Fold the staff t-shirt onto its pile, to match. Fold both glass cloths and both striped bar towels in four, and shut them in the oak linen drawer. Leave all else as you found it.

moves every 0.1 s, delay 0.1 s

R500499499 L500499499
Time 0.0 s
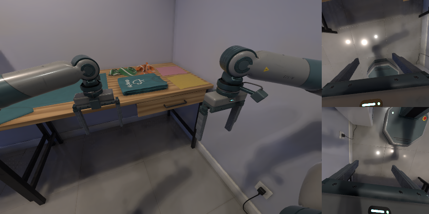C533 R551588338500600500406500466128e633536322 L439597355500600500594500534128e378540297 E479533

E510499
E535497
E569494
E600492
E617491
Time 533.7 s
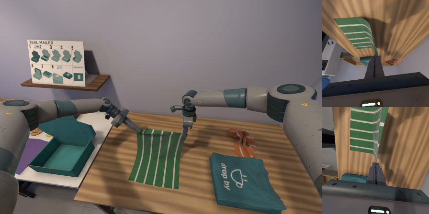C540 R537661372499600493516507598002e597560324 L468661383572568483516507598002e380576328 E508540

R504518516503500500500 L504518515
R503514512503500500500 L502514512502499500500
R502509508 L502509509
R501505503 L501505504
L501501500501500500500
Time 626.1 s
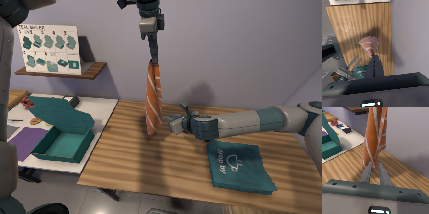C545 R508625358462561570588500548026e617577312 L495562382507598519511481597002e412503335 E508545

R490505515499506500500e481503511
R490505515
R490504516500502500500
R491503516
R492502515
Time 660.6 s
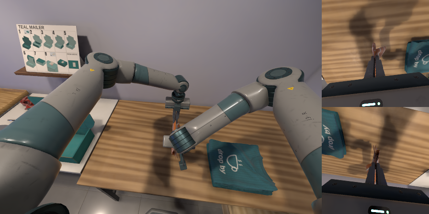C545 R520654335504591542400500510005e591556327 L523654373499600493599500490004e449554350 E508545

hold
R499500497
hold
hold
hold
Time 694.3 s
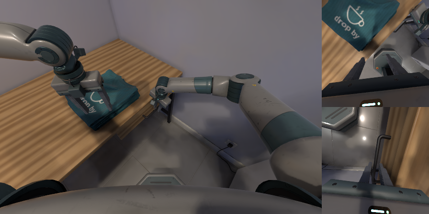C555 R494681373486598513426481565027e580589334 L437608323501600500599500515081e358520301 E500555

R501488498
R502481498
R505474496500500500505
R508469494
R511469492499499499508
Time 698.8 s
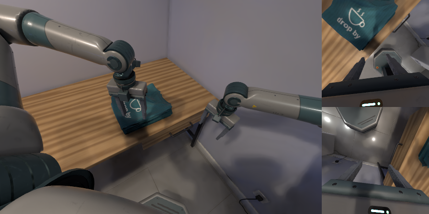C548 R563642338496600508440491580100e635562285 L471610337500600500598500481081e389520343 E520548

R500469499e500472500 L501469499e502472501
R500471499e500473500 L501471499e502473501
R501473499e500474500 L500473499e502474501
R500474499e500474500 L500474499e502474501
R500476499e500476500 L500476498e502475502
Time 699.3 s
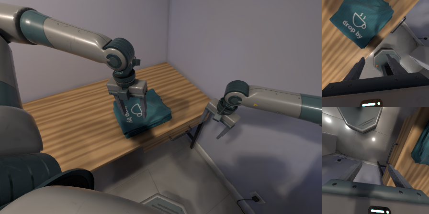C548 R563641338496600508440491580100e635562285 L471609337500600500598500481081e389520343 E520548

R500480499e499479500 L500480498e503478503
Re500487500 L500488498
hold
hold
hold
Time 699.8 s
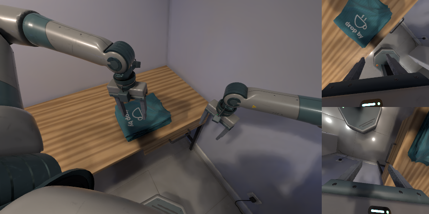C548 R563643338496600508440491580100e635564285 L471610337500600500598500481081e389522343 E520548

hold
R500498498
hold
hold
hold
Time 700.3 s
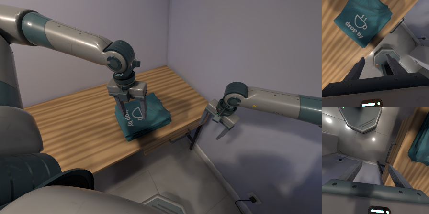C548 R563642338496600508440491580100e635564285 L471610337500600500598500481081e389522343 E520548

hold
hold
hold
hold
hold
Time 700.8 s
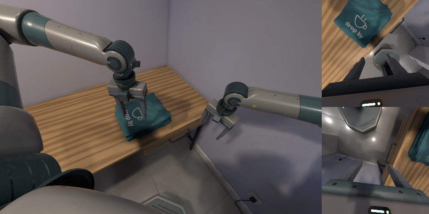C548 R563642338496600508440491580100e635564285 L471610337500600500598500481081e389522343 E520548

done
